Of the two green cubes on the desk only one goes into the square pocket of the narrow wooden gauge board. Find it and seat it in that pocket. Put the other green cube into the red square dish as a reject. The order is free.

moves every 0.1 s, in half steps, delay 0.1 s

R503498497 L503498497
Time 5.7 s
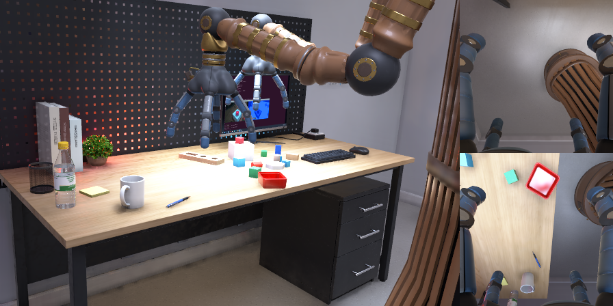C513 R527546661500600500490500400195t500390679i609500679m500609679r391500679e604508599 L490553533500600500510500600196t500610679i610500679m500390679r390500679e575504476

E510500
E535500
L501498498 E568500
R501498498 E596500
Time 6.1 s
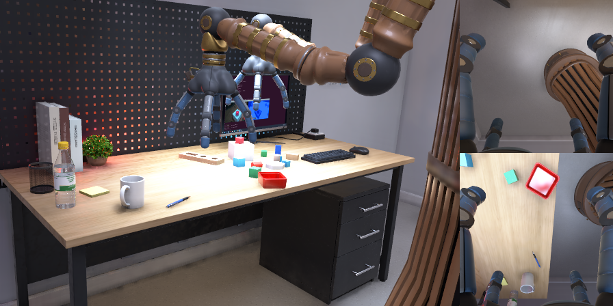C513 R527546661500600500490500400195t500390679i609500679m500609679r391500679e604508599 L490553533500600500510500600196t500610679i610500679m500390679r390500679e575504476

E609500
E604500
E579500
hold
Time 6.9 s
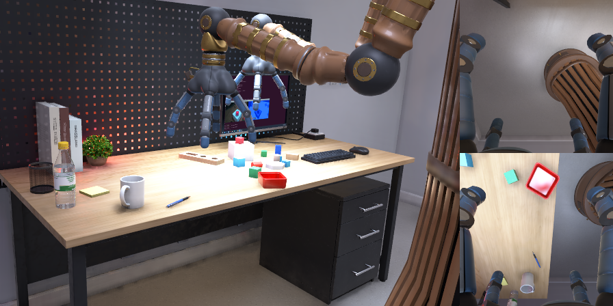C513 R527546661500600500490500400195t500390679i609500679m500609679r391500679e604508599 L490553533500600500510500600196t500610679i610500679m500390679r390500679e575504476

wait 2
R504504502503504501500t500504500i496500500m500496500r504500500
R504512507503508501500t500510500i490500500m500490500r510500500
R506520510503512501500t500512500i488500500m500488500r512500500
R507524515506516501500t500510500i489500500m500489500r511500500
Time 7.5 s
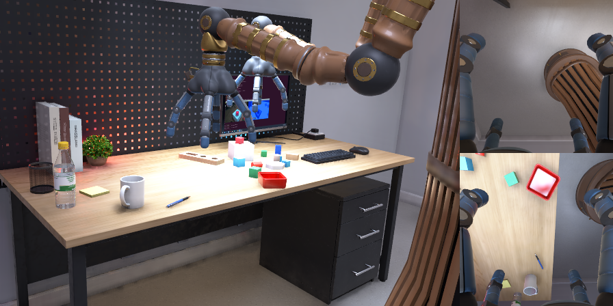C513 R528548662500600501486501401185t500397679i602500679m500602679r398500679e605508598 L490553533500600500510500600196t500610679i610500679m500390679r390500679e575504476

R507530519507518500500t500507500i489500500m500489500r511500500
R508532521507520500500t500505500i489500500m500489500r511500500
R507532519508520502500t500505500i489500500m500489500r511500500
R507534519508520502500t500506500i489500500m500489500r511500500
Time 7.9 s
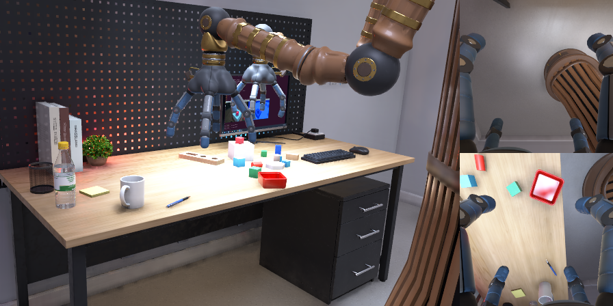C513 R529555667500600505472505404162t500407679i589500679m500589679r411500679e605509597 L490553533500600500510500600196t500610679i610500679m500390679r390500679e575504476

R508534521508520502500t500507500i489500500m500489500r511500500
R507534519508520502500t500508500i489500500m500489500r511500500
R507534519507520500500t500509500i489500500m500489500r511500500
R508534521507520500500t500509500i489500500m500489500r511500500
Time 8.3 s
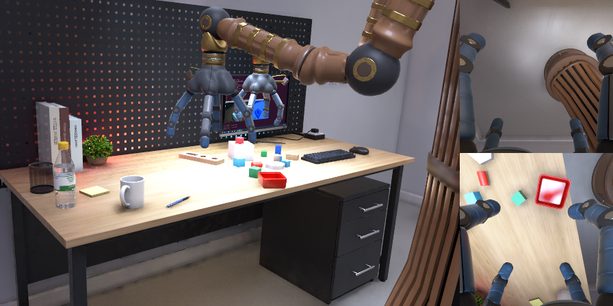C513 R530564672501599510457510410141t500416679i576500679m500576679r424500679e606509596 L490553533500600500510500600196t500610679i610500679m500390679r390500679e575504476

R508532521508520502500t500509500i488500500m500488500r512500500
R508532521508520502500t500509500i488500500m500488500r512500500
R507534519508518502500t500509500i488500500m500488500r512500500
R507534519508518502500t500511500i488500500m500488500r512500500
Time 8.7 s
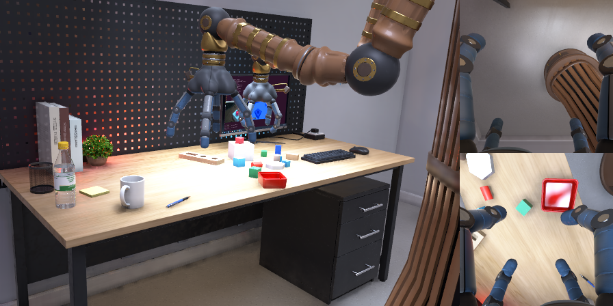C513 R531572678503599515444514419116t500427679i563500679m500563679r437500679e606509596 L490553533500600500510500600196t500610679i610500679m500390679r390500679e575504476

R507534519507520500500t500512500i488500500m500488500r512500500
R505532520507520500500t500512500i494500500m500494500r506500500
R508532521508520502500t500512500i495500500m500495500r505500500
R508532521508520502500t500501499i497500499m500497499r503500499
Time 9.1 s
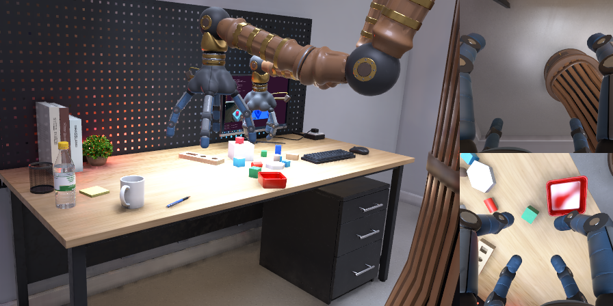C513 R532580683505598519432518429090t500441679i551500679m500551679r449500679e605508597 L490553533500600500510500600196t500610679i610500679m500390679r390500679e575504476

R508534521508520502500t500508498i486500496m500486496r514500496
R506534522508520502500t500503500i499500500m500499500r501500500
R508532521507520500500
R507532519507520500500t500503501
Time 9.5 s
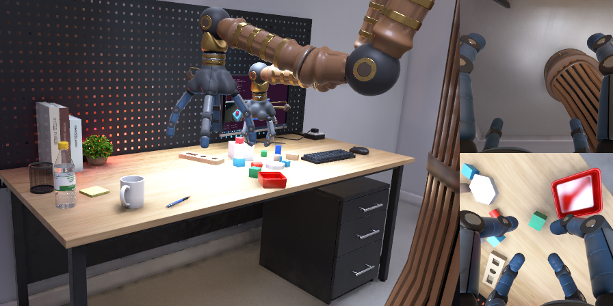C513 R534588689508597524421520442076t500448678i544500678m500544678r456500678e604508599 L490553533500600500510500600196t500610679i610500679m500390679r390500679e575504476

R505534520508520502500
R505532520508520502500
R507532519507520500500i501500500m500501500r499500500
R508532521507518500500
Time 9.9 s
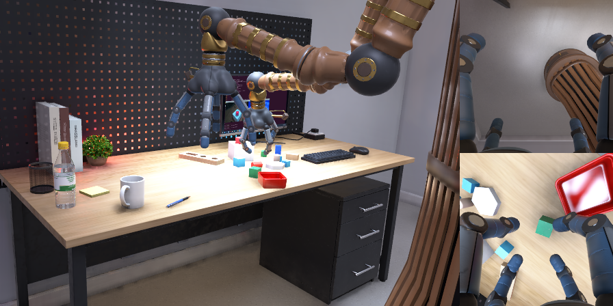C513 R535596694512596527413523456078t500451679i548500679m500548679r451500679e601506603 L490553533500600500510500600196t500610679i610500679m500390679r390500679e575504476

R507528519507516503500
R507526515507516503500
R505518511506514501500
R502514508503510501500
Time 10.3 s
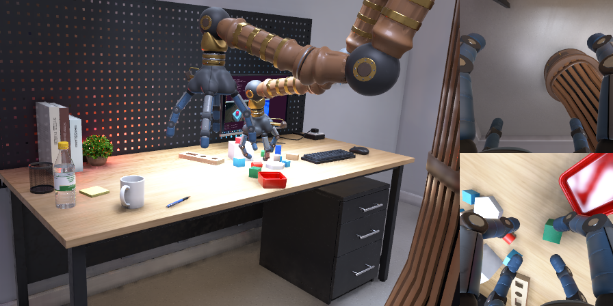C513 R536603698515594530408524469079t500451679i549500679m500549679r451500679e598505607 L490553533500600500510500600196t500610679i610500679m500390679r390500679e575504476

R503510505503506501500
R505504504503504501500
R503500501
R502498499
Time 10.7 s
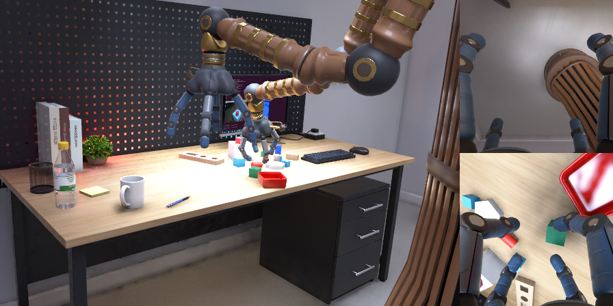C513 R537605700516594531407524474079t500451679i549500679m500549679r451500679e596503609 L490553533500600500510500600196t500610679i610500679m500390679r390500679e575504476

hold
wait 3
R504496495
hold
hold
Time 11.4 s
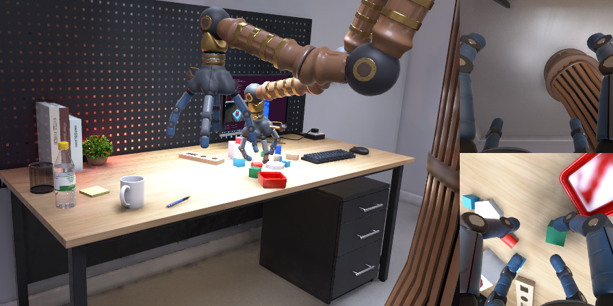C513 R537605700516594531407524474079t500451679i549500679m500549679r451500679e596503609 L490553533500600500510500600196t500610679i610500679m500390679r390500679e575504476

hold
R502502503497502502500
R501510506491504505500
R501516509486504508500
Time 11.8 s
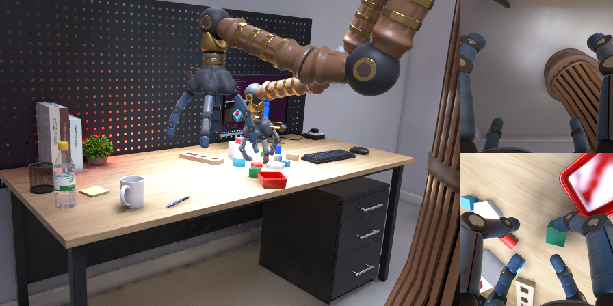C513 R537606700515595529406523474079t500451679i549500679m500549679r451500679e596503610 L490553533500600500510500600196t500610679i610500679m500390679r390500679e575504476

R500522512485506509500
R503524512485506509500
R502526508488504507500
R502524503493502504500
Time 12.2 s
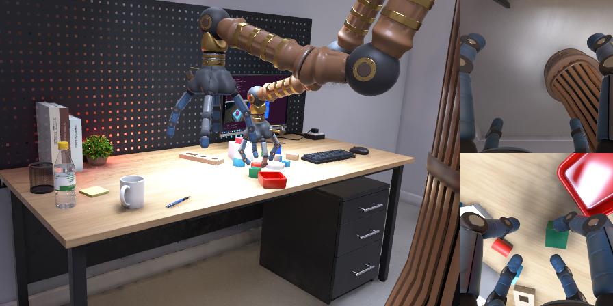C513 R537612703510598517404514476079t500451679i549500679m500549679r451500679e592499617 L490553534500600500510500600196t500610679i610500679m500390679r390500679e575504476

R502520499497500502500
R501514497
R502510496t500503500i497500500m500497500r503500500
R502502496t500509500i491500500m500491500r509500500
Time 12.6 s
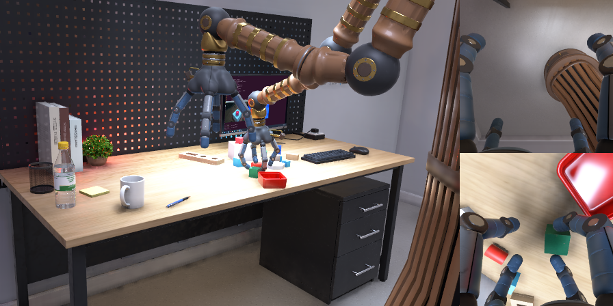C513 R536617703509598515404512476079t500451679i549500679m500549679r451500679e589496622 L490553533500600500510500600196t500610679i610500679m500390679r390500679e575504476

R500498496t500512500i488500500m500488500r512500500
R499498494t500513500i487500500m500487500r513500500
Rt500502499i497500499m500497499r503500499
R500496493t500502498i495501497m501495497r505500497
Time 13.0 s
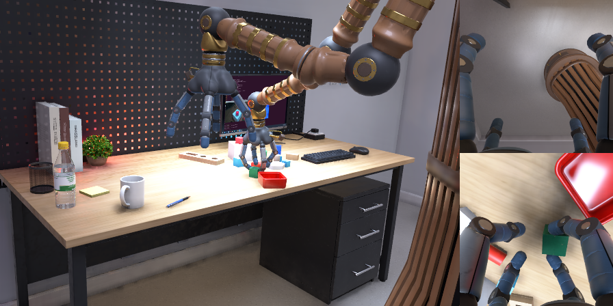C513 R536618702509598515404512476058t500462679i540499680m499540680r461500679e588495623 L490553533500600500510500600196t500610679i610500679m500390679r390500679e575504476

R500498493t500503497i491501495m501491495r507500496
Rt500506497i489501495m501489495r509500496
R500496496i490502497m502490497r506500498
Rt500502500
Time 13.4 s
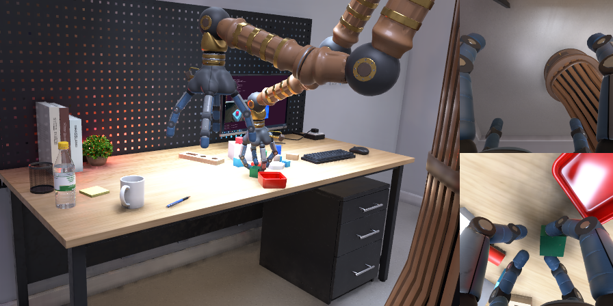C513 R536618702509598515404512476049t500467676i535496677m496536677r470500675e588496622 L490553533500600500510500600196t500610679i610500679m500390679r390500679e575504476

Ri493504498m504493498
hold
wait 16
R502476496
R505456492
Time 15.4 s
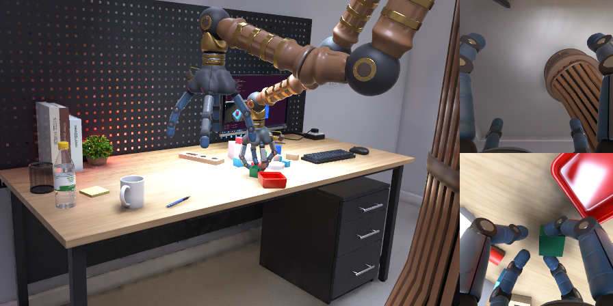C513 R535618701509598515404512476047t500468676i535496677m496535677r471500675e588496622 L490553533500600500510500600196t500610679i610500679m500390679r390500679e575504476

R512448474503502498500
R520446452507504496500
R530450427510506494500
R535456413512508493500
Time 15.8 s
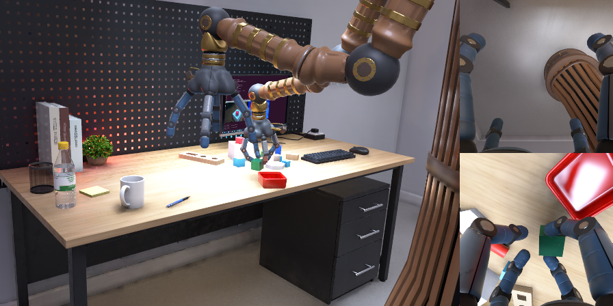C513 R537608696510598517404514478047t500468676i535496677m496535677r471500675e596503611 L490553533500600500510500600196t500610679i610500679m500390679r390500679e575504476

R535468413511508491500
R531478425509506492500
R527488437507504493500
R522494449506504494500
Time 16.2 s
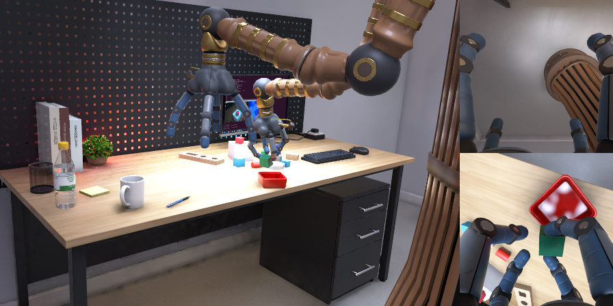C513 R545600679516596525403520484047t500468676i535496677m496535677r471500675e607510591 L490553533500600500510500600196t500610679i610500679m500390679r390500679e574504476

R516496462504504495500
R511496472502502496500
hold
R503498493
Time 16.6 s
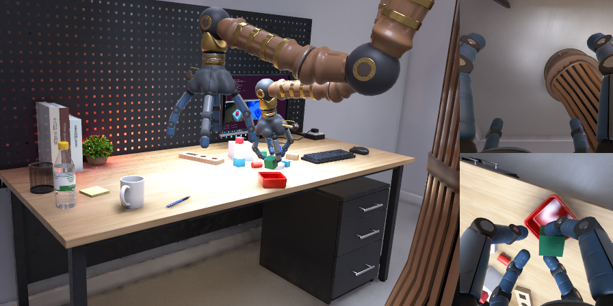C513 R548599671519594528404524487047t500468676i535496677m496535677r471500675e612511583 L490553534500600500510500600196t500610679i610500679m500390679r390500679e574504476

hold
hold
hold
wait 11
R506506506
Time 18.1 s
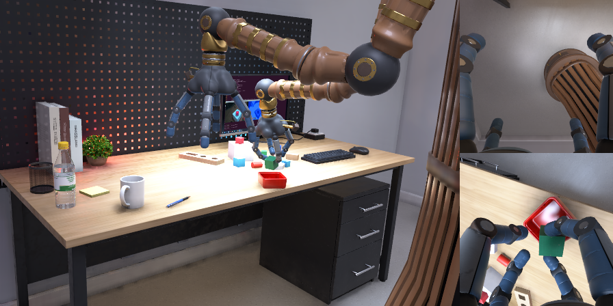C513 R548599670520594528404524487047t500468676i535496677m496535677r471500675e612511583 L490553533500600500510500600196t500610679i610500679m500390679r390500679e574504476

R510516513500498500500
R513526518
R513534518501498502500
R510538513
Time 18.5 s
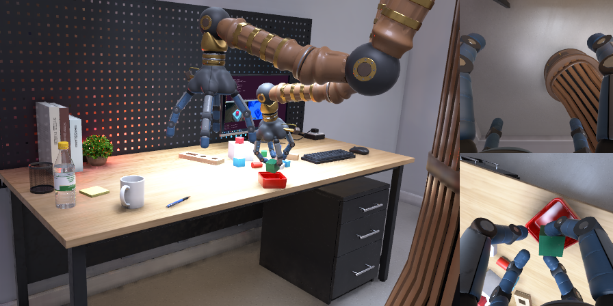C513 R550604674520594528404524486047t500468676i535496677m496535677r471500675e611511585 L490553533500600500510500600196t500610679i610500679m500390679r390500679e574504476

R506538506
R503534501
R503528498500498500500
R502518496
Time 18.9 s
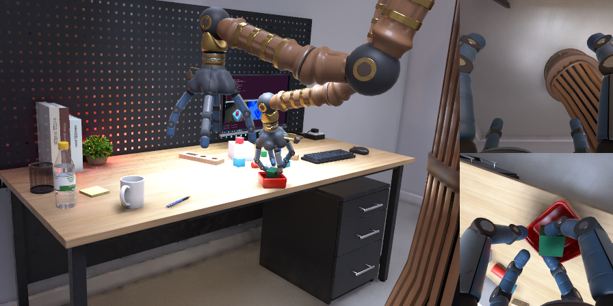C513 R551613675520594528404524486047t500468676i535496677m496535677r471500675e609511588 L490553533500600500510500600196t500610679i610500679m500390679r390500679e574504476

R501510497
R502504499t500497500i497504498m504497498r496500501
R504498502t500492502i504504501m504504501r490500503
R504496502t500489503i508504502m504508502r486500504
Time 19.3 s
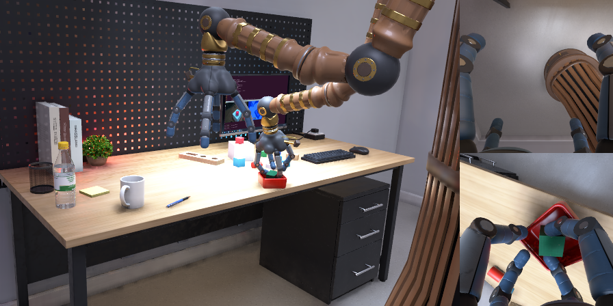C513 R551615675519594528404524485049t500467676i535496677m496535677r470500675e608510589 L490553533500600500510500600196t500610679i610500679m500390679r390500679e574504476

R504494502t500491502i508504502m504508502r488500503
R505494504i507502501m502506501
R507496503i503501500m501503500
R506496501i501500500m500501500
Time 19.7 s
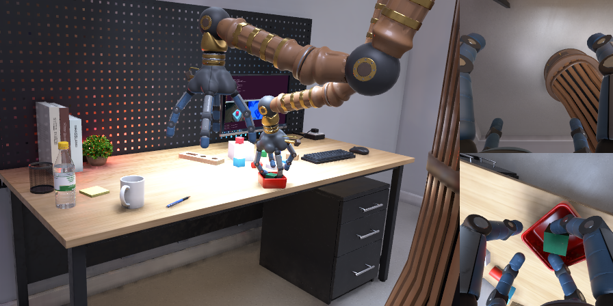C513 R552615676519594528404524485067t500457679i544500679m500544679r457500679e609510589 L490553533500600500510500600196t500610679i610500679m500390679r390500679e574504476

R503496501
hold
hold
hold
R503478498t500501499i497500499m500497499r502500499
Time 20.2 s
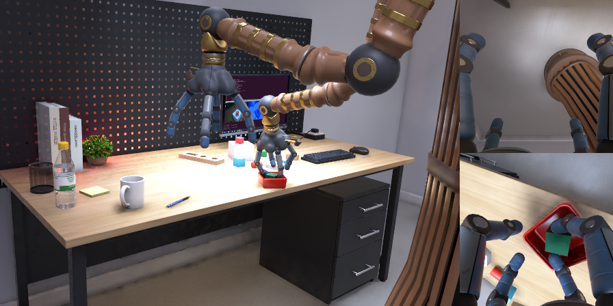C513 R552614677519594528404524485068t500457679i544500679m500544679r456500679e609510589 L490553533500600500510500600196t500610679i610500679m500390679r390500679e574504476

R503460501t500504499i493500498m500493498r506500498
R501456516502496499500t500501500i498500499m500498499r502500500
R498462534503490498500t500503500i495500499m500495499r505500499
R495472561506486499500t500499501i502500501m500502501r498500501
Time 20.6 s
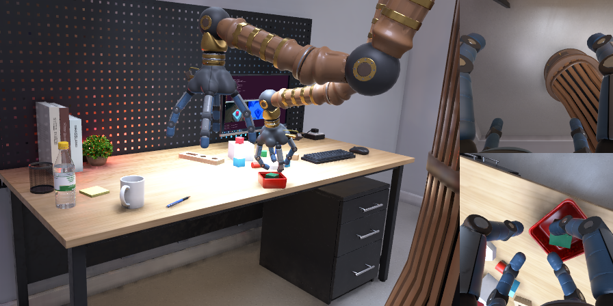C513 R552608679519594529404524484061t500459678i540500678m500540678r460500677e610511588 L490553533500600500510500600196t500610679i610500679m500390679r390500679e574504476

R493484584510480496500r498500501 L502500499
R491488592510478496500e481488556
R491488592510478496500
R494488593511476498500
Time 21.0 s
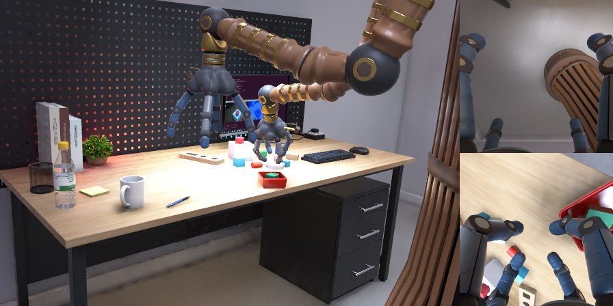C513 R550604696516592536408528472063t500458679i541500678m500541678r459500679e606509596 L490553534500600500510500600196t500610679i610500679m500390679r390500679e574504476

R493486591511476498500
R494486590511478498500
R492488590511478498500
R494490581509478499500
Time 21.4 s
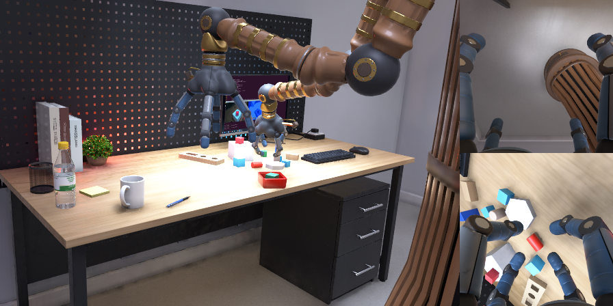C513 R548602717512588545415532459064t500458679i542500679m500542679r458500679e602505608 L490553533500600500510500600196t500610679i610500679m500390679r390500679e575504476

R495488571508482498500
R497490556506486499500
R497492544504488500500
R500494531504490500500
